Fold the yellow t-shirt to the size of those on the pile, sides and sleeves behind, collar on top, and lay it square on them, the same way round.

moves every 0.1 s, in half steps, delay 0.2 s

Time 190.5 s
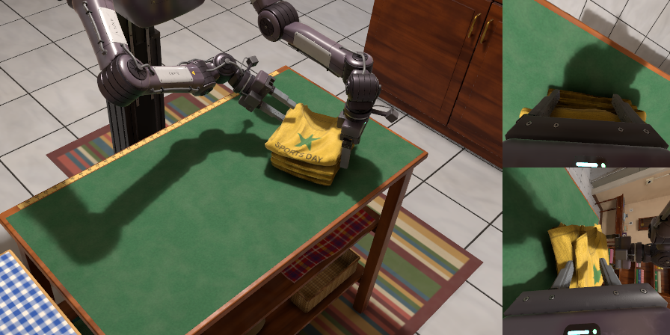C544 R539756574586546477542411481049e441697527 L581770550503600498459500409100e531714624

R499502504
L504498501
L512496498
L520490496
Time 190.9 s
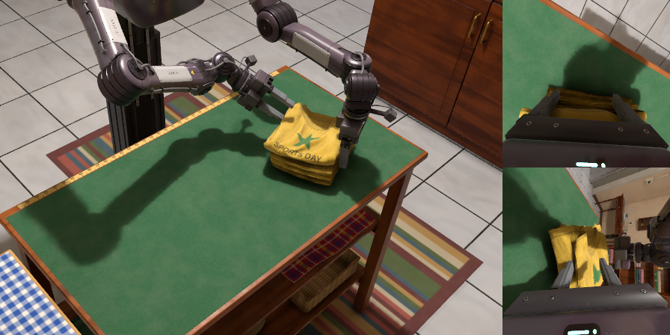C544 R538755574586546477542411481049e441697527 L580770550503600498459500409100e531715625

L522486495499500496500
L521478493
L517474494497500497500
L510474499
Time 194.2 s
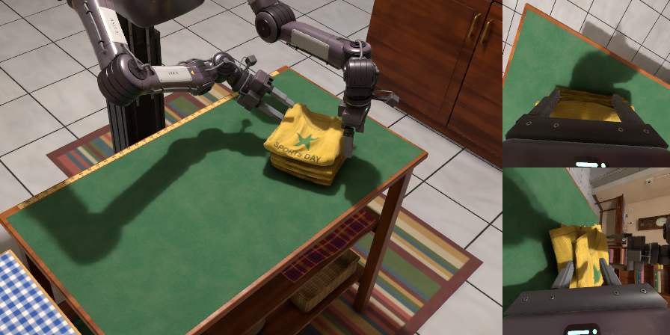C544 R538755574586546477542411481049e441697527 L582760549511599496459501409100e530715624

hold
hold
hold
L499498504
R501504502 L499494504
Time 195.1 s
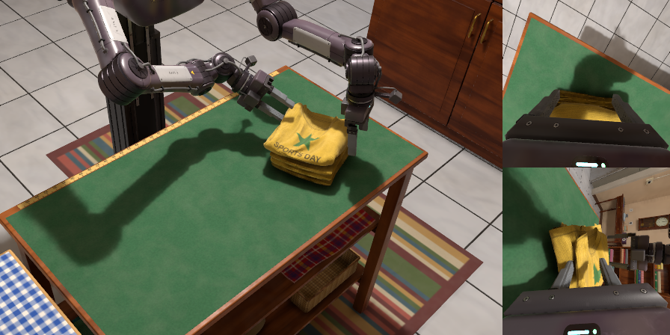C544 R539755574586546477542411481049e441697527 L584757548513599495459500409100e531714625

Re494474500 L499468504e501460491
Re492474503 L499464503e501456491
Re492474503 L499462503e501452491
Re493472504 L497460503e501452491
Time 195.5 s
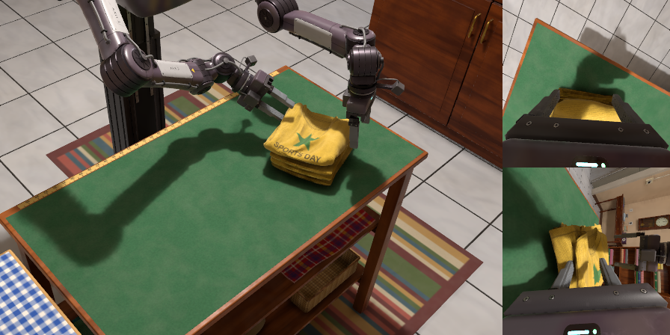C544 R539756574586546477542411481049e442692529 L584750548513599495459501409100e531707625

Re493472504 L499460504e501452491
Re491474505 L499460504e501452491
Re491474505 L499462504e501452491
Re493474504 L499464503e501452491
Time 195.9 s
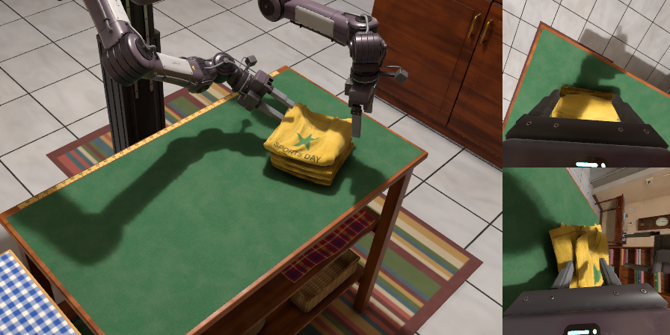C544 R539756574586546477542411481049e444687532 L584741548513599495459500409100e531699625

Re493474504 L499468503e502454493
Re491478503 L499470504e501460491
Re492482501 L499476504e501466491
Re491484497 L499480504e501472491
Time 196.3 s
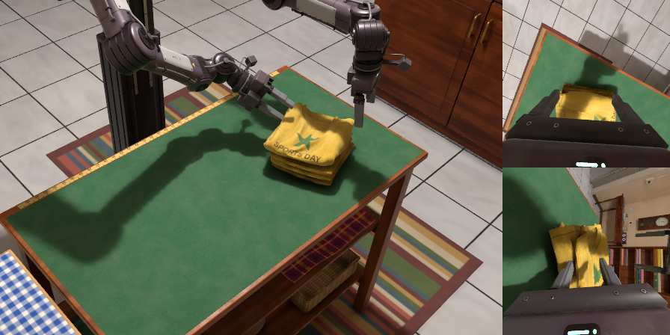C544 R539756574586546477542411481049e444682536 L584733548513599495459501409100e531690625

R501500502 L499486503e501476491
L499492503e501484491
R501500504 Le501490491
hold
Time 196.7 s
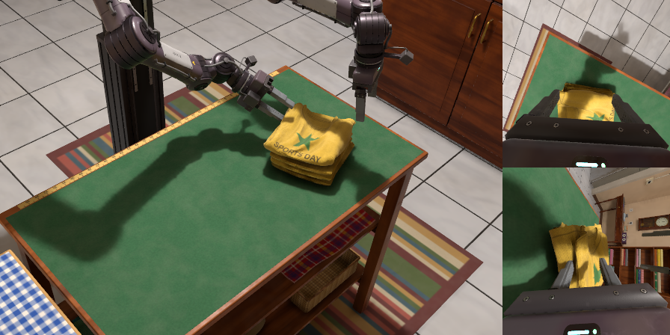C544 R539756574586546477542411481049e445680538 L584729548513599495459501409100e531685625

hold
hold
L501504510494498502500
L506508519490496501496
L509510522487496500500
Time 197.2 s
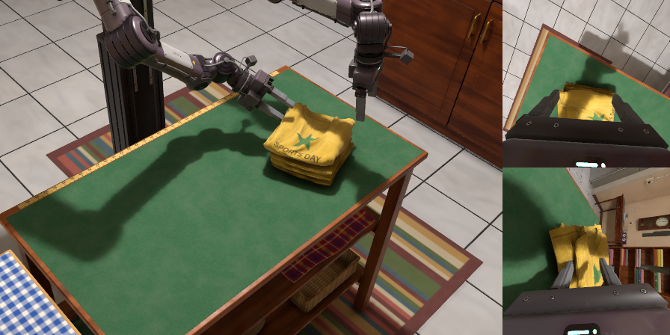C544 R539756574586546477542411481049e445680538 L584729548513599494459500409100e531685625

L510508524485496501494
L509510527484496501500
L509510527484496501500
L509512527482494502500
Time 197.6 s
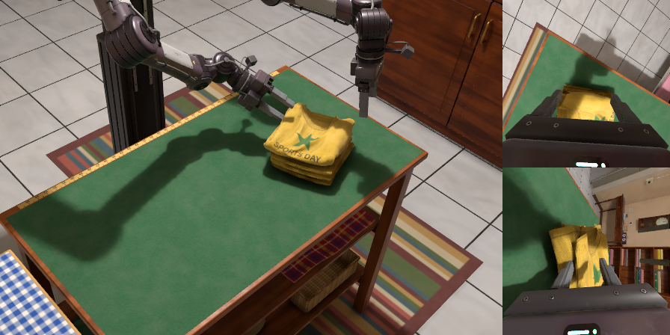C544 R539755574586546477542411481049e445680538 L586731553513598485463490408094e528690629

L508512529482494502495
L508514531482494502500
L506514532479492501497
L505514534477492501500
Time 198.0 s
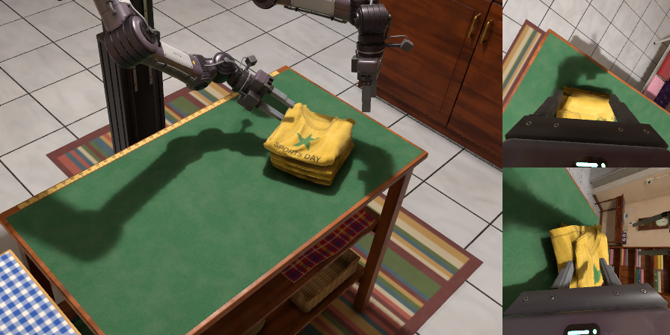C544 R539755574586546477542411481049e445680538 L588734558512595472467477409089e524695635

L503512535477494501497
L501514534477492501500
L499514534477492501497
L497514537477492501500
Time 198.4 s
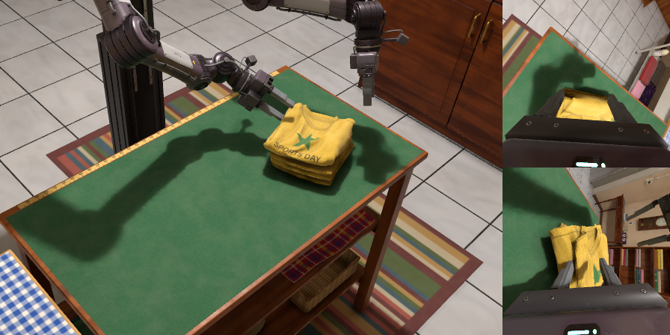C544 R539755574586546477542411481049e445680538 L589737565513589457472461412083e518700640

L496514537475492502497
L493516536475492502500
L491516537475492502497
L489516535475492502500
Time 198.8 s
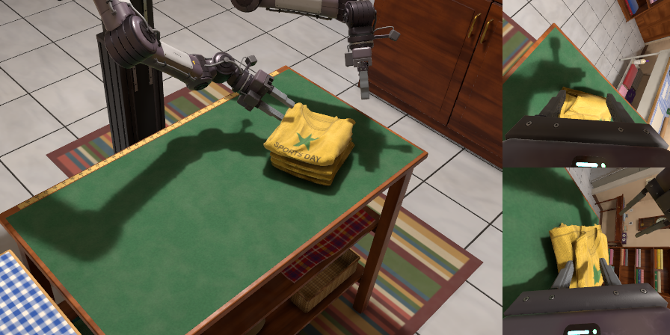C544 R539755574586546477542411481049e445680538 L589740572515580442478445419077e511705645

L484514535475492502496e454510507
L480516536480494504500e456508502
L478518537483496506497e463506504
L475518538484496508500e467504509
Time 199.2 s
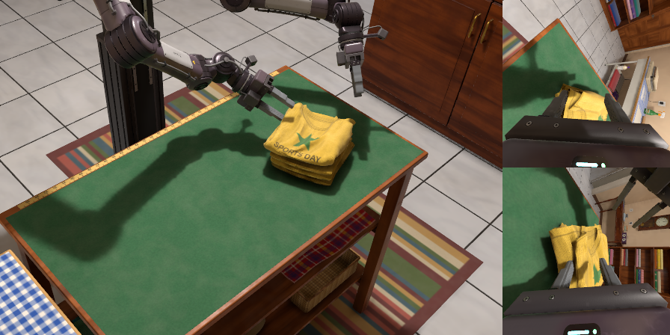C544 R539755574586546477542411481049e445680538 L586743580518568429485431429070e502707649

L471520539486496509497e469506521
L469518540489498510500e471506533
L466518539489498510497e471506539
L468518536488498508500e467504540
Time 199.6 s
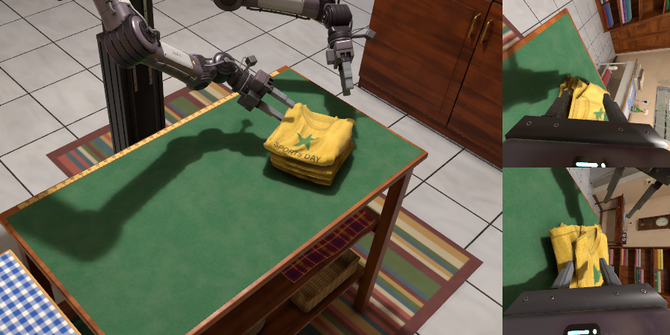C544 R539755574586546477542411481049e445680538 L580746588516561423491423437064e497709653

L467518534488498508500e467504540
L466516532488500508500e473502540
L466516530490504508500e478498541
L466516526493508504500e484496541
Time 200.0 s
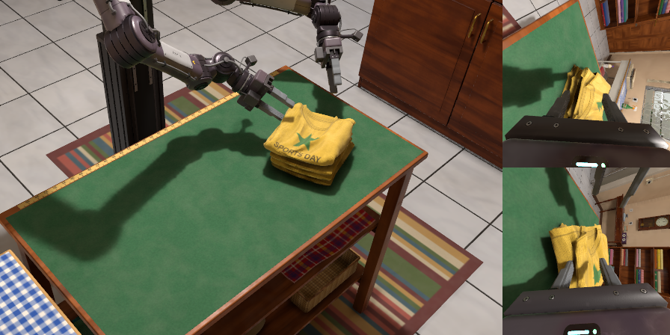C544 R538756574586546477542411481049e445680538 L572750596513555418498417444061e493710664

L466516524495510504500e486496540
L465514522495510504500e488496540
L464512518495510504500e488494540
L463512516495510504500e487492538
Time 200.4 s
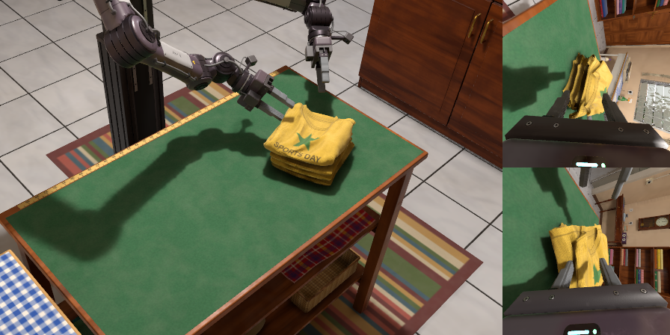C544 R539755574586546477542411481049e445680538 L565753601506551414498414448061e491709675

L465512516495508504500e489492535
L468512513497508503500e488492534
L470510512497508503500e491490530
L472508511497506503500e489490525
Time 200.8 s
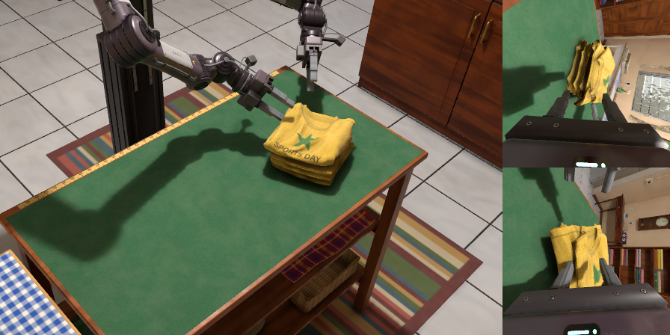C544 R539755574586546477542411481049e445680538 L556755604499549413497413451061e490707684

L476508510497506503500e489494518
L485506507e490498508
hold
hold
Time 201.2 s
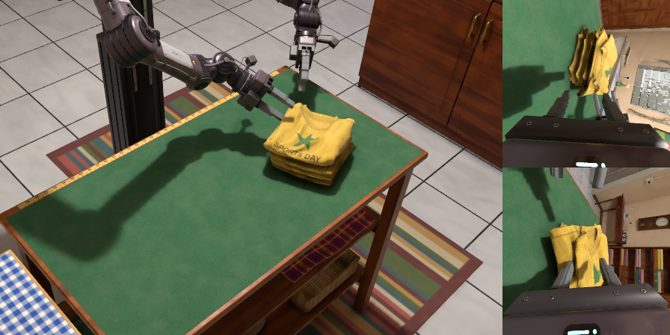C544 R539755574586546477542411481049e445680538 L551756606494547412497412454061e490705691

hold
hold
hold
L503504503
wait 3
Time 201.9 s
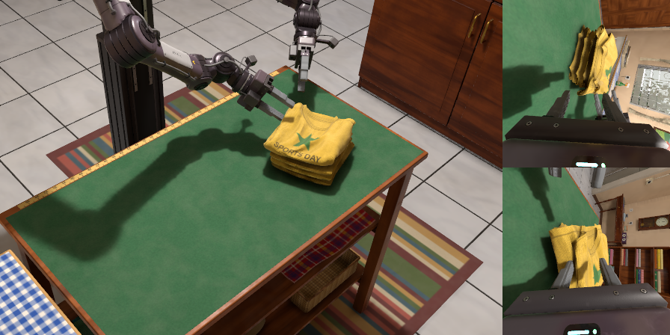C544 R539755574586546477542411481049e445680538 L551756606494547412497412453061e490705691

R501500502
R504500501501500502500
R510500499
R510500499
R510500499
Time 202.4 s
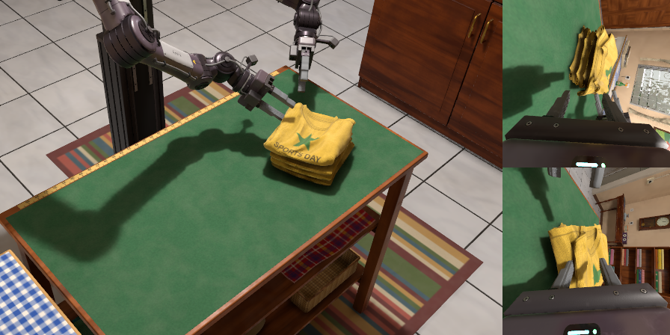C544 R539755574585547477543412480049e444680538 L551756606494547412497412453061e491705691

R510502499
R510502499
R510502499
R510502499
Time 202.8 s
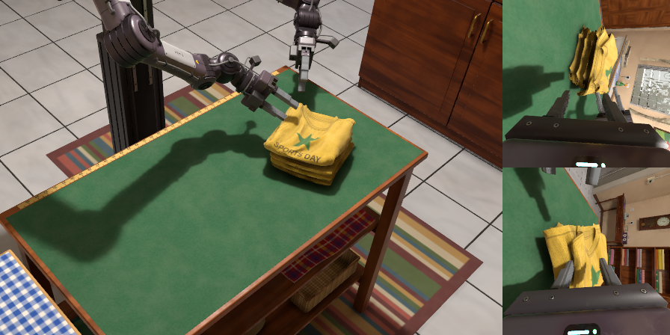C544 R541755573585547477543412481049e445680538 L551756606494547412497412453061e491705691

R510502499
R510502499
R510500499
R508502499
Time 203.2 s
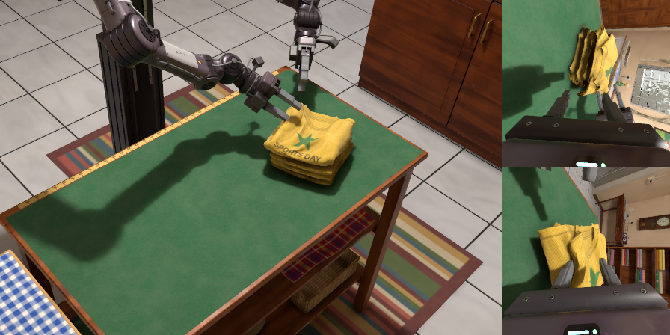C544 R543755572585547477543412480049e445680538 L551756606494547412497412453061e491705691

R510502499
R508502499
hold
hold
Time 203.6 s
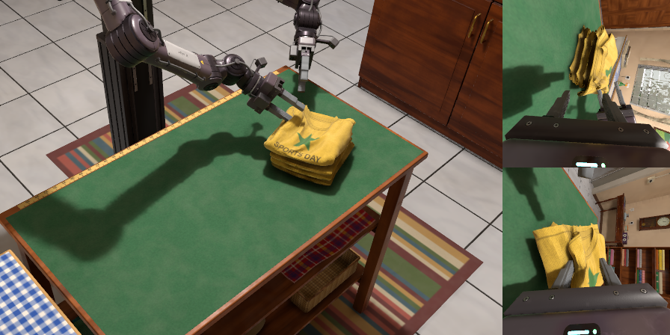C544 R545755571585547477543412481049e445680538 L551756606494547412497412453061e491705691

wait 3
R501504504
R501504504499500498500
R501504504
R501506504
hold
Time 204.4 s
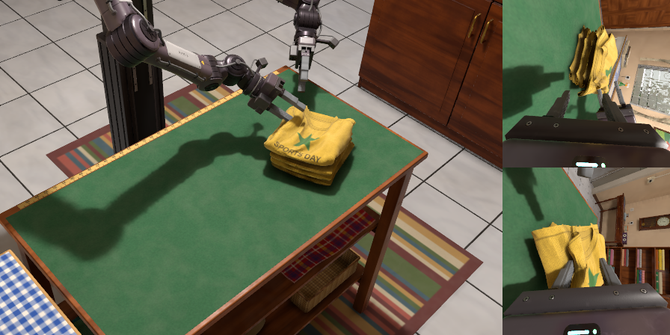C544 R546755571586546477543412481049e446680539 L551756606494547412497412453061e491705691

R499506503
R499506503
R501506502
R501508502
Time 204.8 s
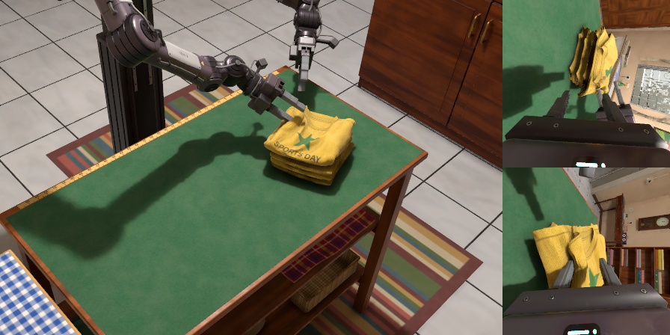C544 R546756571586546477542412481049e446680539 L551756606494547412497412453061e491705691

hold
R501502502
hold
hold
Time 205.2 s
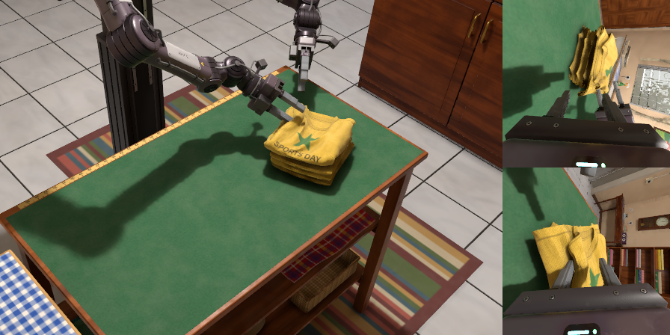C544 R546756571586546477542411481049e446680539 L551756606494547412497412454061e491705691

hold
hold
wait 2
R503502501
R506502500
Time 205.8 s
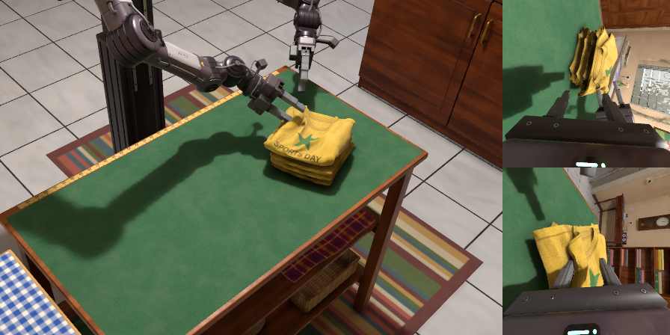C544 R546756571586546477542411481049e446680539 L551756606494547412497412453061e491705691

R508504499
R508504499
R506502500
R508502499
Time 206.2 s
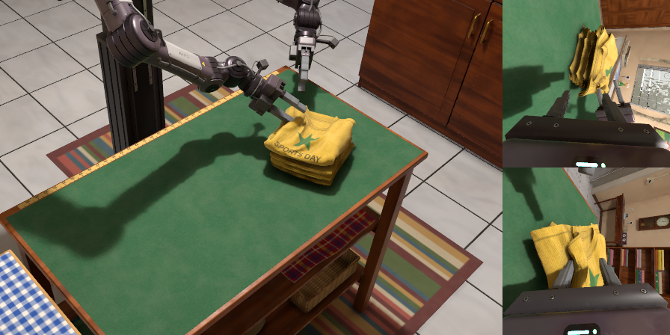C544 R547756571586546477542412481049e446680539 L551756606494547412497412453061e491705691

R510504499
R508504499
hold
hold
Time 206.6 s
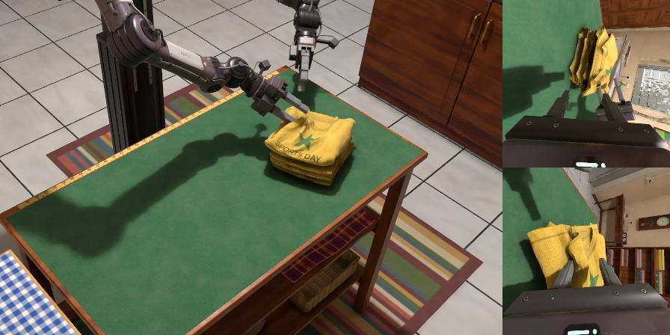C544 R548756570586546477542412480049e446680540 L551756606494547412497412453061e491705691

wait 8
R506502500
R508502499
R510504499
R510504499
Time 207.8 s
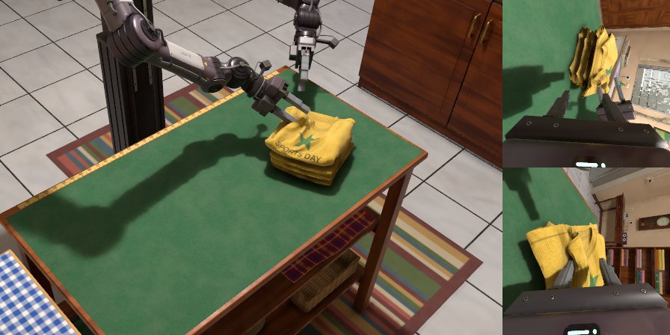C544 R549756570586546477543412481049e446680540 L551756606494547412497412453061e491705691

R510502499
R512502498
R512504498
R510504499
